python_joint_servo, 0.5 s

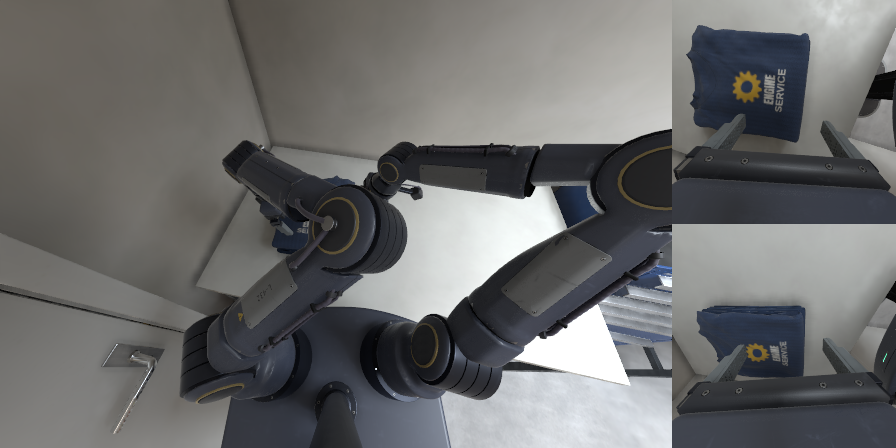R joints 14 26 41 112 -36 49 -43, 420 -79 1056, 13 22 -97, -99 2 -13, 110. L joints -69 67 -98 114 -113 -77 41, 421 132 1056, 13 -22 -97, -99 1 -14, 109. Torso joints 587. Base. Head 0 57. Camera 43 -1 1588, 54 0 -84, 0 -100 0
right.servo_j([0.236, 0.454, 0.711, 1.963, -0.628, 0.848, -0.754])
right.gripper.move(0.110)
left.servo_j([-1.196, 1.170, -1.707, 1.985, -1.980, -1.345, 0.709])
left.gripper.move(0.109)
torso.move(0.587)
base.move(0.000, 0.000, 0.000)
head.move(0.000, 0.999)

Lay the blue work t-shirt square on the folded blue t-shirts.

right.servo_j([0.395, 0.223, 0.803, 2.138, -0.438, 0.855, -0.910])
left.servo_j([-1.451, 1.205, -1.811, 2.134, -2.037, -1.399, 0.814])
